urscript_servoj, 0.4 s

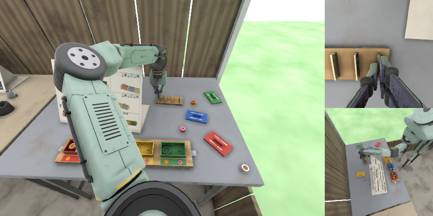R joints -28 119 114 82 -123 -73 -26, 804 -94 38, 0 0 -100, 28 96 0, 2. Torso joints 611. Base. Camera 235 -14 522, 69 -12 -72, -17 -98 0
servoj([-0.4889, 2.0699, 1.9919, 1.4306, -2.1533, -1.2754, -0.4612])
rq_move(250)
set_torso([0.611])
set_base([0.000, 0.000, 0.0000])

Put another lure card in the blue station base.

servoj([-0.5935, 2.0349, 1.7257, 1.5287, -2.0474, -1.4483, -0.5865])
rq_move(254)
set_base([0.000, 0.000, 0.0001])
